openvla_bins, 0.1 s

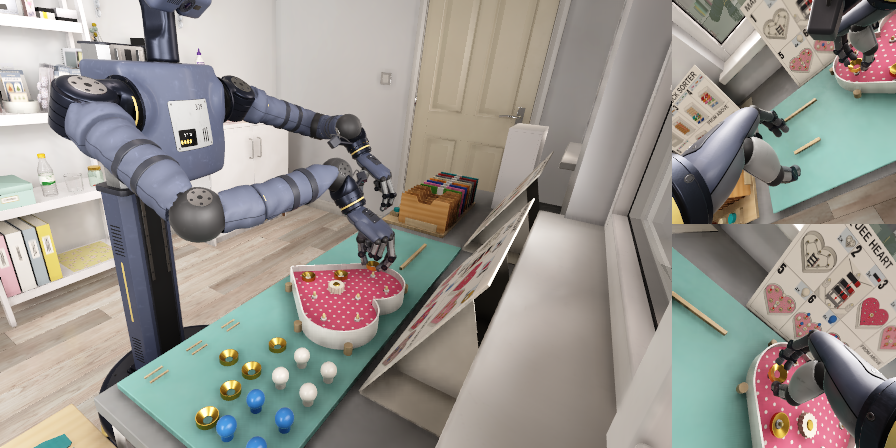R 89 89 862, -5 92 39, 88 23 -42, 24, tips 14 24 124, 24 63 126, 6 63 125, -10 43 56, -22 42 51. L 103 -60 1053, -6 92 39, -84 -26 48, 56, tips 15 -11 124, 24 -82 126, 6 -82 125, -10 -40 66, -22 -39 59. Base. Camera 489, 6 -92 -39

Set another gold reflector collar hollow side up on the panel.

128 132 130 128 128 128 23 128 128 128 128 128 128 128 128 128 128 128 128 128 128 128 128 128 128 128 128 128 148 128 128 128 128 128 128 128 128 128 128 128 128 128 128 128 128 128 128
